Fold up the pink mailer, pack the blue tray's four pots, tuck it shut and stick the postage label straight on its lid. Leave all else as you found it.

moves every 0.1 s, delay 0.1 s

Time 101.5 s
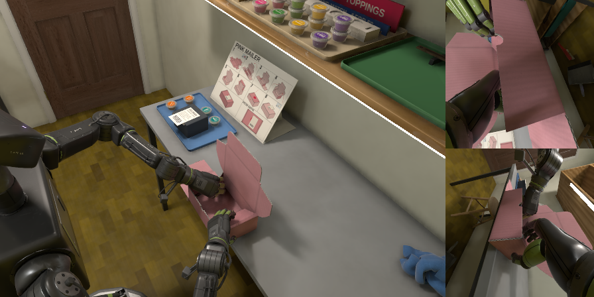C543 R508731401552573544459475588046t515524624i520586625m504583625r487581622l473582609e478708287 L496739450541574554420501560000t512461624i519449626m504450625r487451622l471451609e398690483

R514499508492496495500r500499500l500497500
R515499509490496494500t500503499i501494500m500497499
R515499510489496493500i501494500m500498500r500499500l500498500
R514502510491497494500m500498500
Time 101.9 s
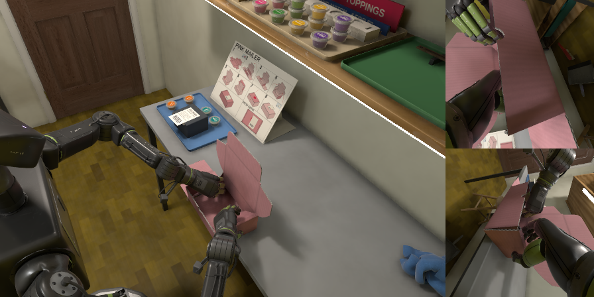C543 R514731405555574539451490587039t515527623i521584625m504579625r487580622l473579609e483705293 L496739450541574554420501560000t512461624i519449626m504450625r487451622l471451609e398690483

R513506508494498496500t500501500i500495500r500499500 Lt508473488i500517492l501502499
R512509506496499498500t500501500m500499500l500499500
R510512505i500496500m500499500r500499500l500499500
R508511502t500501500i500496500m500499500l500498500 Lt508473488i499515493l501501500
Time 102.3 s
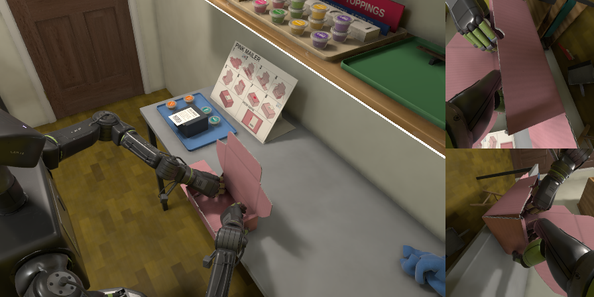C543 R519734408557575534449500586036t515529623i521581625m504578625r487579622l473578609e487704300 L496739450541574554420501560000t512462624i521449626m504450625r487451622l471452609e398690483

R504508500t500502500i500496500m500499500r500499500
R501505499t500503500i500496500m500498500r500499500
R500505498t500504500i500495500m500498500r500498500l500499500
R500505498t500505499i500495500m500497500l500498500
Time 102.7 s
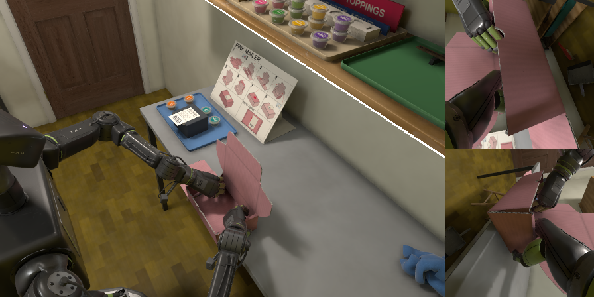C543 R521738408557574535449500586030t516532623i521578625m504576625r487578622l473576609e486706301 L496739450541574554420501560000t512462624i521449626m504450625r487451622l472452609e398690483

R500505498t500506499i500494500m500497500r500498500l500498500
R501504499t500506498i500493499m500496499r500498499l500497500
Rt501506498i500493499m500496499r500498499l500497500
R500502498t501507498i500493499m500496499r500498500l500497500
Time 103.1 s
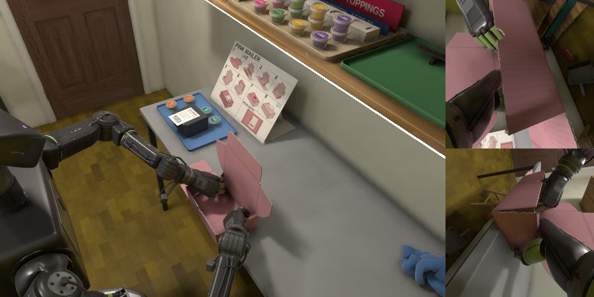C543 R521739408557574535449500586020t516537622i521574625m504572624r488575621l473573609e486706301 L496739450541573554420501560000t512462624i521449626m504450625r487451622l472452609e398690483

R501502498t501507498
Rt501508498i500494499m500497500r500498500
Rt501509497i500494499m500497500r500498500l500498500
R501502498502499500500t501510497i500494499m500497500r500498500
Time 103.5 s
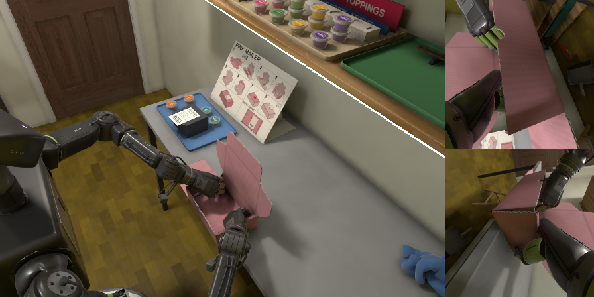C543 R521739407557575534449500586014t516540621i521570625m504569624r488573621l473571609e486706301 L496739450541573554420501560000t512462624i521449626m504450625r487451622l472452609e398690483

R501501498504499501500t501511496i500493499m500497499r500498500l500498500
R501500498505499502500t501513495m500496499r500498500l500498500
R501499498506499502500t502515494i500493498m500496499r500497500l500498500
R501499498505499502500t502516494i500493498m500496499
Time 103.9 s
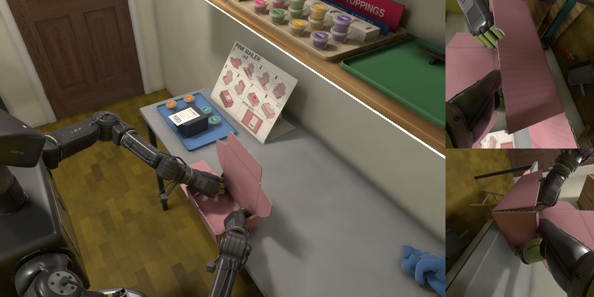C543 R521739407555575536450495586011t516540622i521567625m504567624r488571621l472568609e485706300 L496739450541574554420501560000t512462624i521449626m504450625r487451622l472452609e398690483

Rt502517493i499492498m500495499r500497499l500499500
Rt502518492r500497499l500499500 Ll502501499
R500499499t502519492i499491498m500494498
Rl500499500
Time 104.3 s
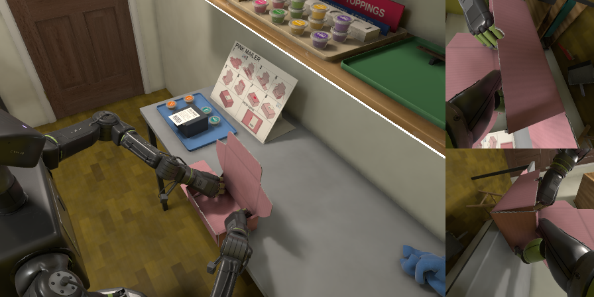C543 R521739407554575537450493587010t515541622i521566625m504566625r488567621l472567609e485707299 L496739450541574554420501560000t512462624i521449626m504450625r487451622l472452609e398690483

R500500499502498499500t501509496i500496499m500497499
R499501500500498498500t500499500i500501500m500501500r500501500l500501500
R498502500499498498500t500498500i500503500m500502500r500503500l500503500
R498503500498499498500i500502500m500502500r500502500
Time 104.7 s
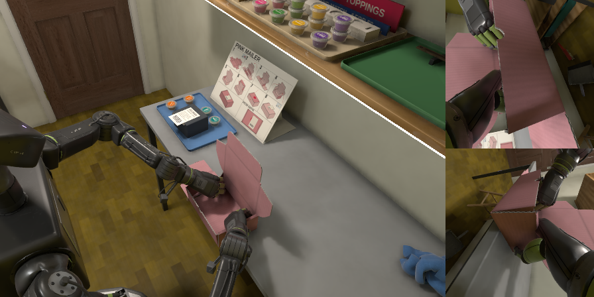C543 R521738407555575537450495586013t515539622i521568625m504567625r488568621l472568609e485706300 L496739450541574554420501560000t512462624i521449626m504450625r487451622l472452609e398690483

R498504500498499498500r500498500
R497504501498499497500i500498500m500498500
R497504501498499497500t500496501i500500501m500500501r500501501l500499500
Rt500493502i500497501m500496501r500497501l500495500
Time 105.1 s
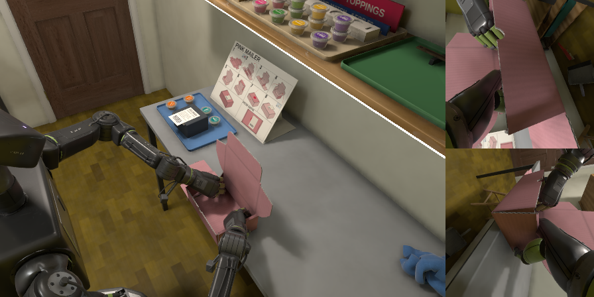C543 R521739407557575534450499586014t515538622i521568625m504567625r488566621l472569609e486706300 L496739450541574554420501560000t512462624i521449626m504450625r487451622l472452609e398690483

Rt500493502i500496500m500496500
Ri500494500m500495500r500495500l500495500
Rt500499500i500498499m500499499r500495500l500496500
Rt501512497i500493498m500497499
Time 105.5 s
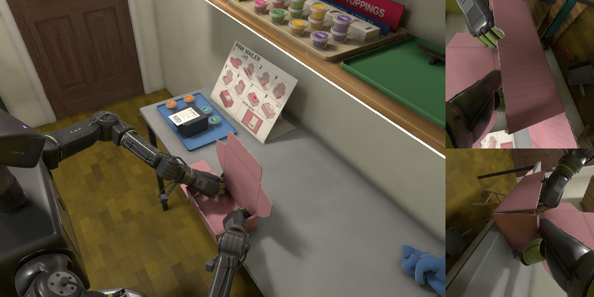C543 R520739407557575534449500586018t515531624i521565626m504564626r488563621l472563609e486706301 L496739450541574554420501560000t512461624i521449626m504450625r487451622l472452609e398690483

Rt502523492i500488496m500494498r500497499
Rt503526489i500485495m500493497r500496498
Rr500495498
Ri499485495m500492497r501496499l500499500
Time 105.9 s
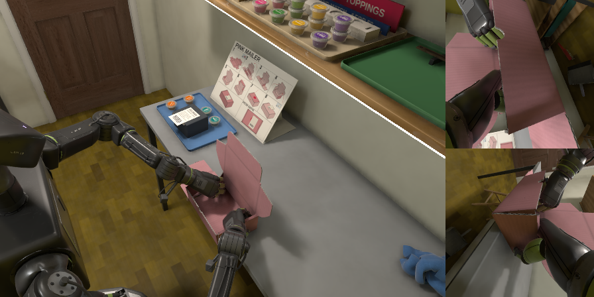C543 R520739407557575534449500586009t516539623i521563625m504562624r487561621l472561609e486706301 L496739450541574554420501560000t512461624i521449626m504450625r487451622l472452609e398690483

R499503499 Lt508474489l500501500
Rt502522490i499486495
R499503499501500499500l501499500
hold
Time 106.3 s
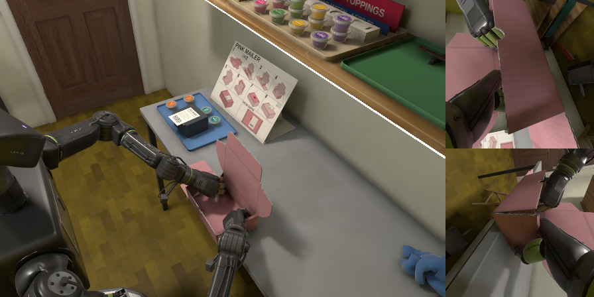C543 R520739407557575533450500586007t515539622i521561625m504561624r488560621l472560609e486706301 L496739450541574554420501560000t512462624i521449625m504450625r487451622l472452609e398690483

hold
Rt503523490r500496499l500499500
hold
R499502499504499500500
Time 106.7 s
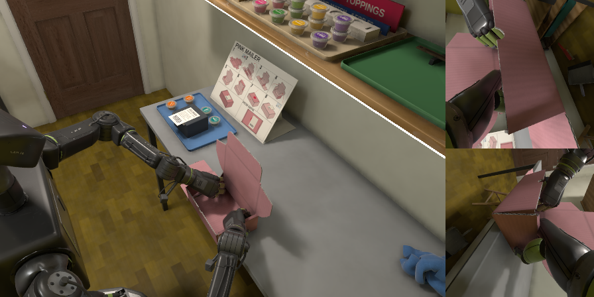C543 R520739407557575533450500587006t515539622i521560624m504560624r488560621l472560609e486706301 L496739450541574554420501560000t512462624i521449625m504450625r487451622l472452609e398690483

R500501498508499502500m501494498l500498499
R500500498510499504500
R500499497511499505500t503524489i500490496
R501499497510499503500i500492498m500496499r500496499
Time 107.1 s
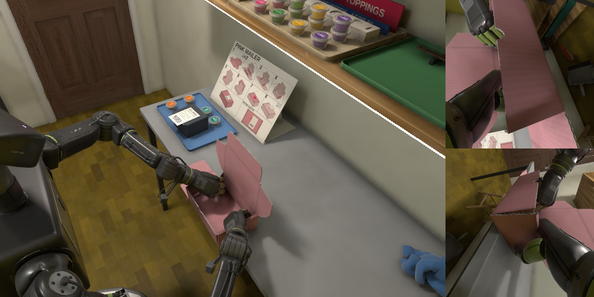C543 R520739408553575539451490586004t515538623i521557623m504559624r488560622l472561609e485707299 L496739450541574554420501560000t512462624i521449625m504450625r487451622l472452609e398690483

Ri500493498
Rm500497498r500495498l500496499
Rt504525488r501494498
hold
R500502499502498498500t503520491i499496498m500498499r500495498 Lt509474489l502501499
R499506499499498496500t503516494i499498499m500499500
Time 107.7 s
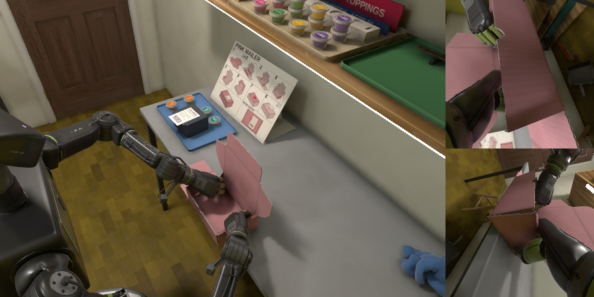C543 R520739407552575541452486586004t515538623i521557624m504559624r488560622l473563609e484707298 L496739450541574554420501560000t512462624i521449625m504450625r487451622l472452609e398690483

R499509500496498495500t503514495i500499500r500496498
R499513500495498495500t502512496i500499500m500499500l500497499
R498517501494499495500t502510497i500499500
R498521501493499494500t501509497i500497498r500498500l500499500
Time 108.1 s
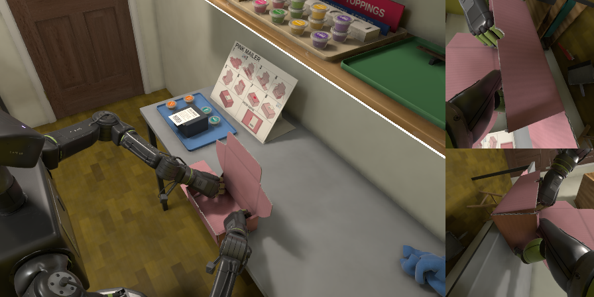C543 R520739407555575536450495586005t515539623i521559625m504560625r487560621l473561609e486706300 L496739450541573554420501560000t512462624i521449625m504450625r487451622l473452609e398690483

R499521501495499494500t501508497r500499500
R499521500i500497499
R500520499499499497500t502508498i500498500r500499500
hold
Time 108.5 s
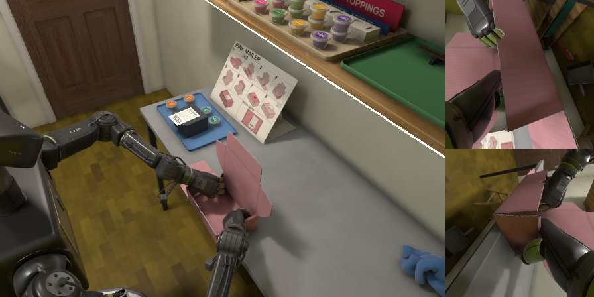C543 R520740407557576531450502587006t513537623i521558624m504559625r487559621l473560609e486706302 L496739450541573554420501560000t512462624i521449625m504450625r487451622l473451609e398690483

Rt503508498
R500519500498499495500
R500520500494499492500r500499500
R500520500492499491500
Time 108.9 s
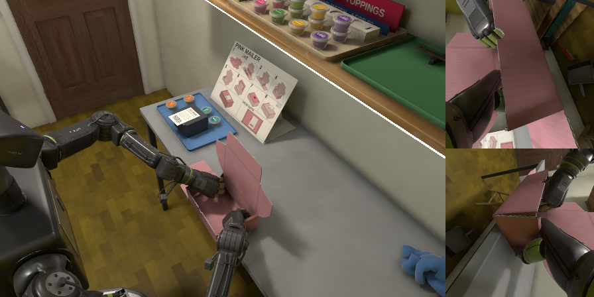C543 R520740407558576529450505587007t513537624i521558624m504559625r487558621l473560609e486706303 L496739450541573554420501560000t512462624i521449625m504450625r487451622l473451609e398690483

R500520500492499491500
R501519499493499493500i500499500r500499500
Rm500501500
Li499514494r501504498l500501500
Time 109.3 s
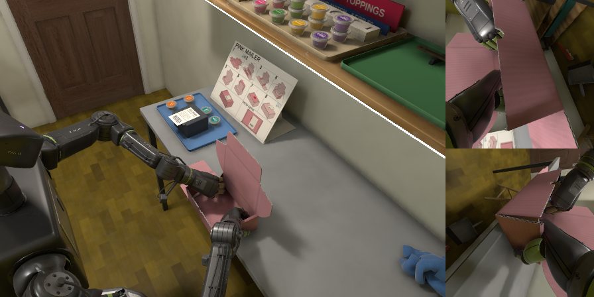C543 R520741408564573522450518585007t513535624i520557623m504559624r487557621l473560609e488705306 L496739450541573554420501560000t512462624i521449625m504450625r487451622l472451609e398690483

hold
Li498513495
Li497510496l501502499
R501518499499501499500
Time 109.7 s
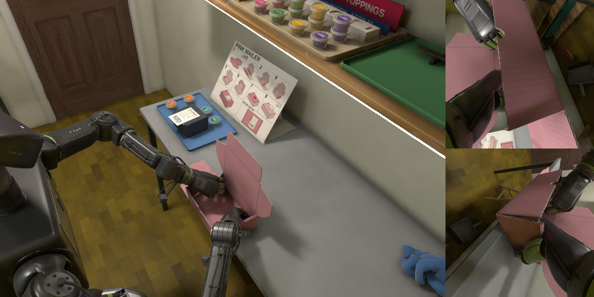C543 R520741408564573522450519584008t514535624i520557623m504560625r487556621l473560609e488705306 L496739450541573554420501560000t513462624i522449626m504450625r487451622l472451609e398690483

R501518498502500500500 Li498512495
R501518497506500500500
R502517497508500500500
R502517496509499501500r500499500
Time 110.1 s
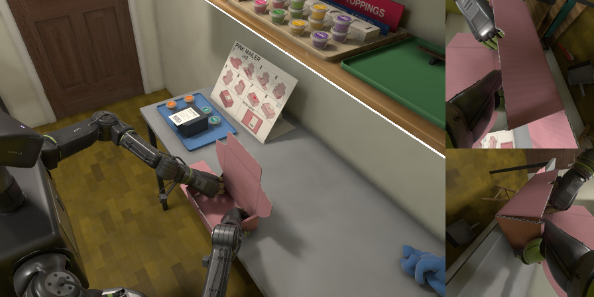C543 R520741408562574526451511586009t513534624i520556624m504560625r487556621l473560609e487706304 L496739450541574554420501560000t513462624i523449626m504450625r487451622l473452609e398690483

R502517495510498500500
R503517494511497500500
R503517494512497500500
R502517494512496499500
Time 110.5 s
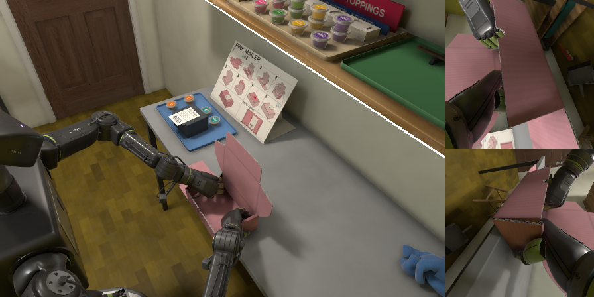C543 R520740408560573532454500589010t514533625i520556624m504560625r487556621l473560609e485708301 L495739450542574553420501560000t513462624i523449626m504450625r487451622l473452609e398690483

R502518494510495498500
hold
hold
R503502500500500501500 L503501500500500500500
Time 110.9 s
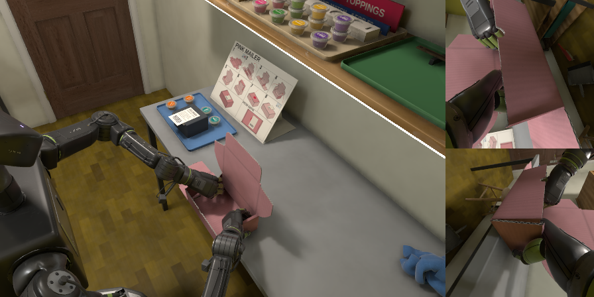C543 R520740408561571534454497589010t516532625i520556624m504560625r487556622l473560609e484709300 L495739449542574553420501561000t513462624i523449626m504450625r487451622l473452609e398690483

hold
Rt501511497i500499500m500498500
Rt501510497
R499501499 Lt505474489i496514494l502500500
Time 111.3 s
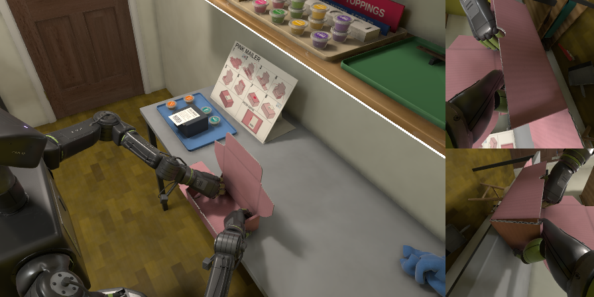C543 R521740408560574531456498590007t515535624i520557624m504559625r487558622l473560609e485708301 L497739449542574553420501561000t515461624i524448626m504450624r487452621l473453608e398690483

R499501499503498498500
R498505498505496497500 L498505501500500501500t504480492i497511495m500505497r500502499
R495514496508492496500 L497509502500500502500t504484494m500504497l500499500
R495520494508491496500r501497499 L496512503500500503500t503487495i498511496m501504498r500502499
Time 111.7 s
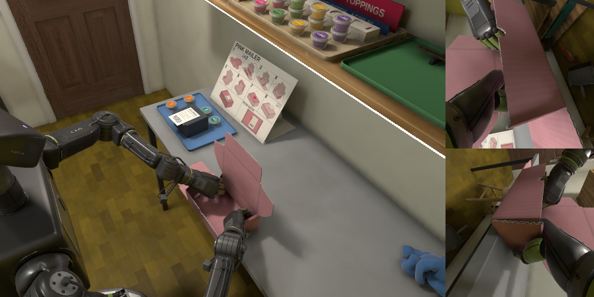C543 R521739409560571537453495588010t515532625i520556624m504558625r487556622l473560609e484708299 L496739449542574553421501561000t514461624i522447626m503450624r487452622l474452609e398690483

L497513504t504488496i498510496m501503499l499499500
R498522494 Lt504488496i499508497r501502499l498499500
Rt502515496 L501512503t504489497l500499500
R498521495505494497500 Lt503487496m500502499l499499500
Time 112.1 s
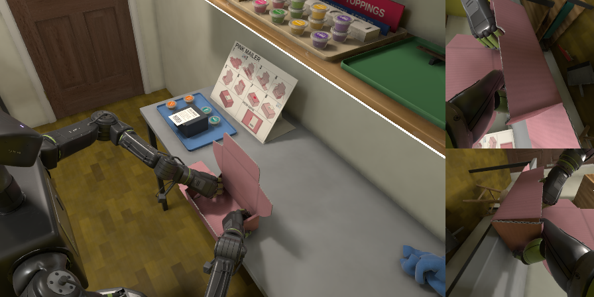C543 R520739408560571537452495588010t514532625i520556624m504558625r488555621l473560609e484708299 L495739449542574553421501561000t513463624i521449625m504450625r487451622l473450609e398690483

hold
Lt503487496
R496522495505495498500 Lt503488496
R496522496502495497500
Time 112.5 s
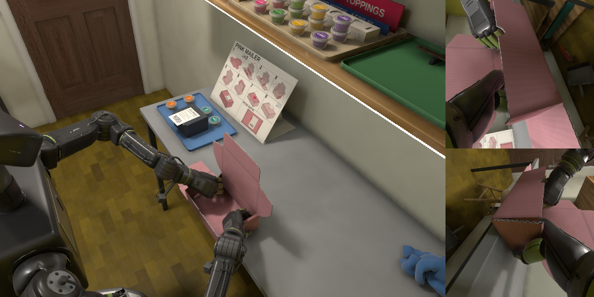C543 R521739408562570537451497587009t515533625i520556624m504558625r488556622l473560609e484708299 L495739449542574553421501561000t513463624i521450625m504450624r487451622l472450609e398690483

R496523497499495495500 Li499506498
R496522497498493492500 Li499505498
R495521497497494491500 Lr500501500
R496521498496496490500 Lm501501500
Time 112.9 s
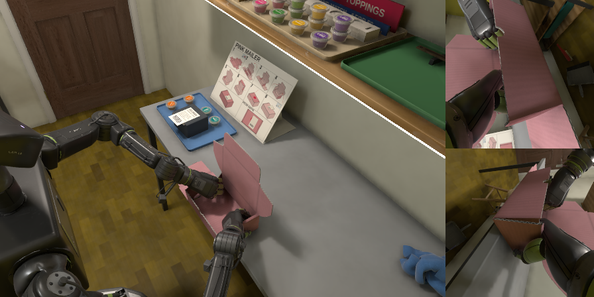C543 R520740408562571532450505587008t513534625i520556624m504558625r488556622l473560609e485707301 L495739449541574553421501561000t513464624i521451625m504450624r487452622l472450609e398690483

R497520498498496491500
R497519498501497493500
hold
hold
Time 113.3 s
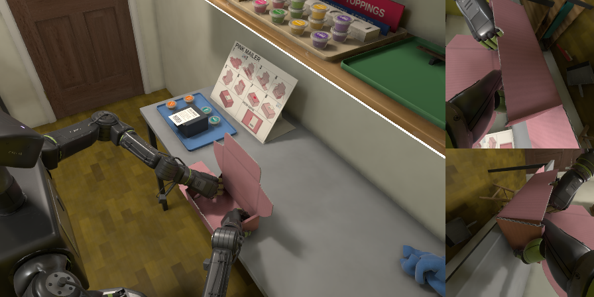C543 R520740407565571528449512585008t513534625i520557624m504558625r488555621l473560609e486706303 L495739449541574553421500561000t513464624i521451625m505450625r487451622l472450609e398690483

R498518498504498496500
R499517498505497498500t504517494i500496499m500499499r500499500 Lt505481494i500506498m500502499r501503499
R500516498506497499500t504520493i500495498m500498499 Lt505479492i500508497m500503498
R500515497506497499500r500499499
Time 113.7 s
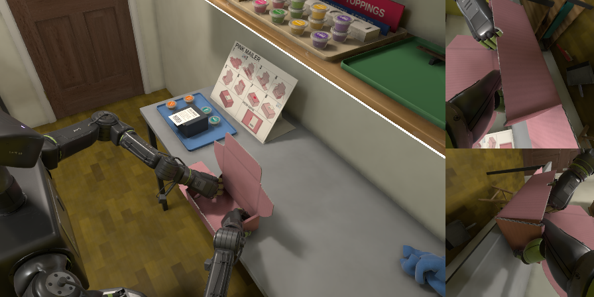C543 R520740408561573530448509585007t513533625i520555624m504557624r488554621l473560609e486706303 L495740449541574553421501561000t513463624i521450625m505450625r487451622l472450609e398690483

R500514497507497499500 Lt504480493
R501513497507496499500 Lt503485495i499506497m500502499
R501513497506496499500 L499507502t501495499i499502499m500501500r500501500
L499505502t500501500i500499500m500499500r500499500l500499500
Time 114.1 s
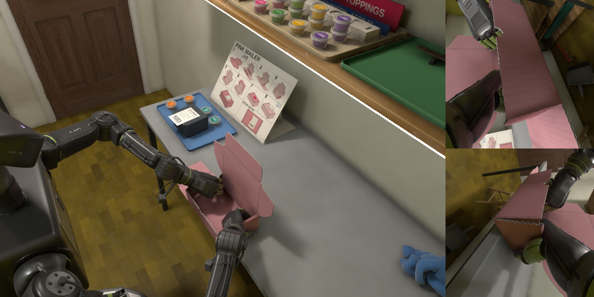C543 R520740408560574532449505586007t513533625i521554623m504556624r488554620l473560609e486706302 L495740449541574553421501561000t513463624i521450625m504450625r487451622l472450609e398690483

L500502503t500503500i500497500m500497500r500496500l500496500
L501500503t500504500i501493501m500494500l499495500
R500513496504495498500 L501498502500500500500t501510499i501484500m500487500r500484500l500485500
L500496501t501506500i500486501m500492501r500490500l500492500
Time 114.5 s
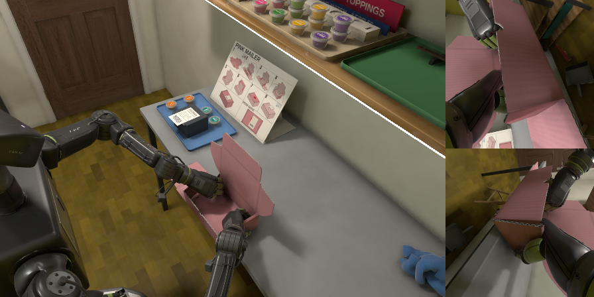C543 R520740408560573533448504585005t513535624i521555623m504556624r488555621l473560609e486706302 L494739450540575553421500561007t513468625i521448625m504445625r487447622l472445609e397690483

Rr500499500 L499491502500504500500t502508499i500482500m500491500r500489500l500491501
L497486504501507500500t501504500i499486500m500495500r500495499l499493501
L495484506501510500500t501502500i499492500l499492500
L493483507500512501500t500502501i500500501m500496501r500496499l500490500
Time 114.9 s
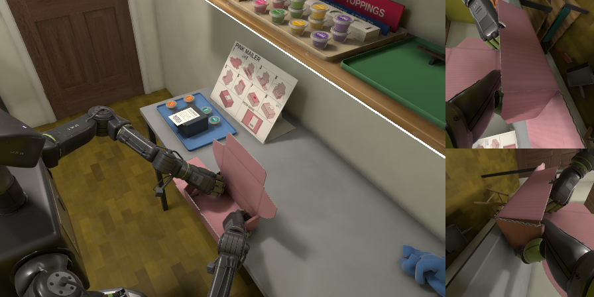C543 R521740407559573535447503584005t513536624i521556624m504557624r488555621l473560609e486706301 L493735451545574550425500567031t515477624i521428624m504434625r487434622l473433609e395687485

L490482506500514501500i500503501l500491500
L488479503500515500500t500501500i500503500r500497500l500493500e484470510
L484475498499514500500t500497500i500502500l500501500e482470509
L481473492498512500500l500504500e482474507
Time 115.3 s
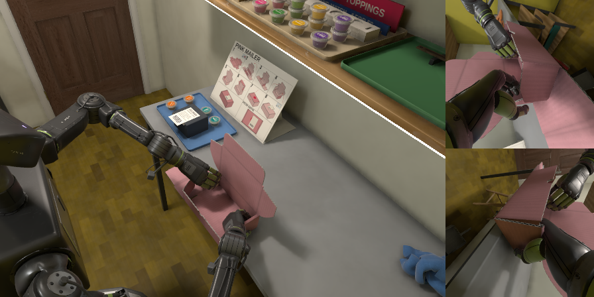C543 R520740408558573536446502584005t513536624i521556624m504557624r488556621l473560609e486706300 L489726452554574540441500581033t515478625i521430625m504431626r487430621l473423609e388676490

L481479487495505497500t500498500e481493505
L483487484490495494500l500502500e480512504
L485496483485487492500e481531501
L486500482482482490500
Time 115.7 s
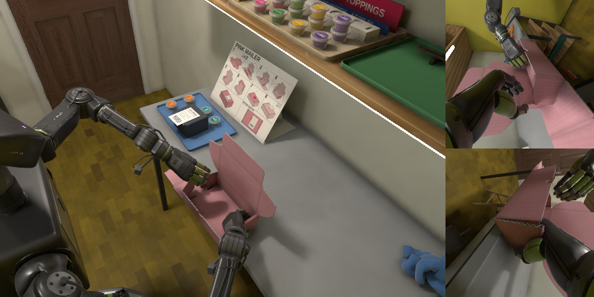C543 R520740408558573536445502584005t513537624i521556624m504557624r488556621l473560609e486706300 L480718445560574530440516579030t515476625i521431625m504431626r487430621l473428609e377677493

L486502481480479489500
L486502481480478489500
R500513498 L486502480481478489500
L487502480481478488500
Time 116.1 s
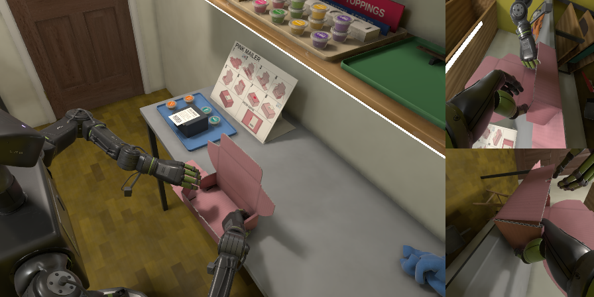C543 R520740408558573536445502584005t512537624i521556624m504557624r488557621l473560609e486706301 L473719436563573528425546548029t515475625i521431625m504431626r487430621l473428609e371698488

L487503480481479488500
L486504480480479489500t501501500
L486504479480478489500e502550462
L486504478481479489500
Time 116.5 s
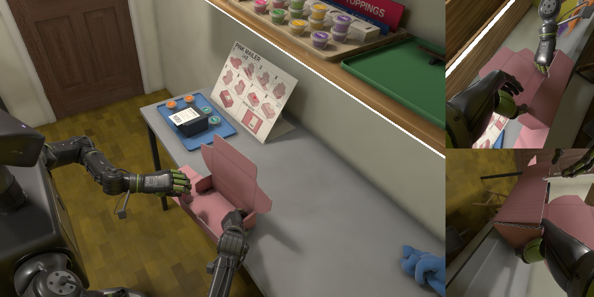C543 R519740408558573537445502583005t512537624i521556624m504558624r487559622l473560609e486706301 L468719429566570526426566512028t514474624i521431625m504431626r487430621l473428609e370715479

L489509481483480490500
L492515486485483492500
L498525493491490496500
L504532499
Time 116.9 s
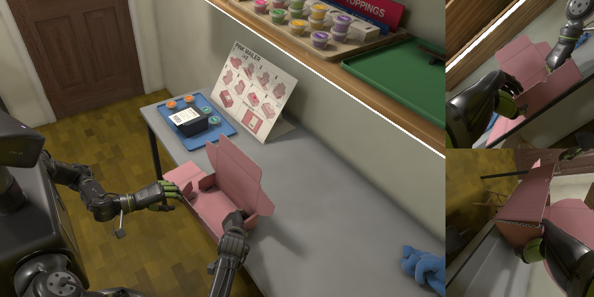C543 R520740408558573536445502584005t512537624i521557624m504558624r487557622l473560609e486706301 L463725422569567527437574475030t515476624i521431625m504431626r487430621l473428609e368734458

L511526505500499500500e497500501
L515515509
L515507509
L513503508
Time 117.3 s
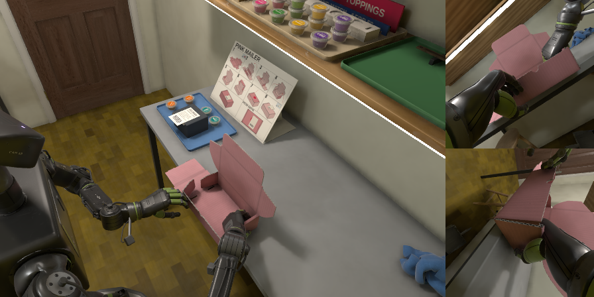C543 R521740407559573535446502584005t513536624i521556624m504557624r488556621l473560609e486706300 L468733424569567528438574475029t515476624i521431625m504432625r487430621l473428609e368734459

L511501507m499498500
L510501507
Rr500499500 Lm499497500
L504501503m500496501
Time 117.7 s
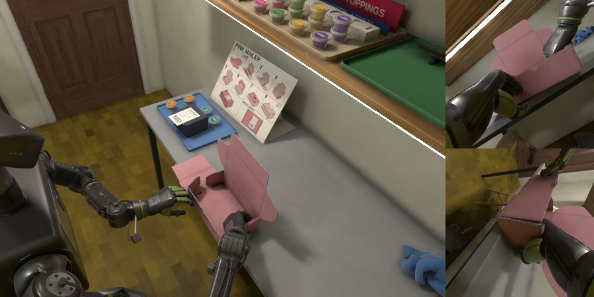C543 R521740407559573534447503585006t513535624i521555624m504556624r488554621l473560609e486706301 L471733426569567528438574475029t515476624i521431625m504433624r487430621l473428609e369734459

Lm500496501
Lm500496501
R497513502502497497500 Lm500496501
R497513502500497495500t503518494i500497499 Lm500496501
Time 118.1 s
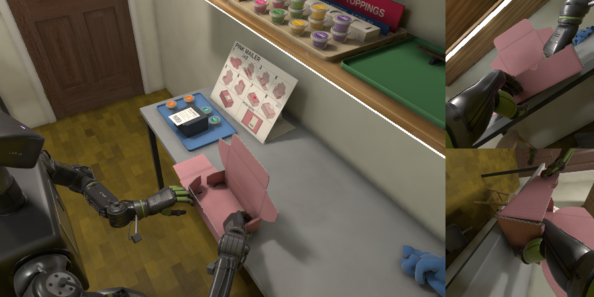C543 R521740407559573534447503585006t513534624i521555624m504556624r488554621l473560609e486706301 L471733426569567528438574475030t515476624i521431625m504431625r487430621l473428609e369734459

R497514502498497493500t503517494i500498499m500501500 Lm500496501
R497515501498498492500t503516494
R498516501497499491500t503515495
R498517501496499491500
